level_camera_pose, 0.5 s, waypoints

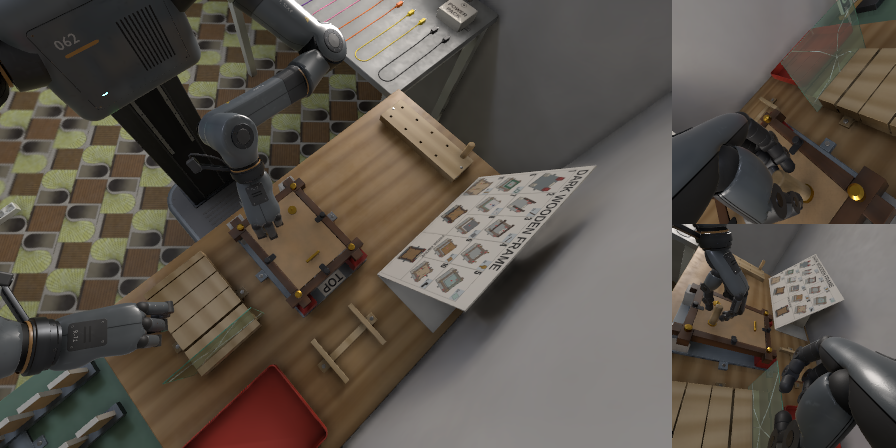R -284 558 23, 1 100 0, 97 -1 23, 9, tips 17 28 108, 25 64 109, 6 44 75, -13 40 66. L -139 689 247, -1 100 1, -42 -1 91, 21, tips 17 -28 124, 25 -65 125, 6 -65 125, -13 -41 66. Base. Camera 805, 4 94 34, 100 -4 0
R429639256501600500597499523009t500500500i500500500m500500500r500500500 L465672312499600501458499591021t500500500i500500500m500500500r500500500 B500500500

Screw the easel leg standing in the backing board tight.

L465672312501600500466501594000t500493499i499509500m500509499
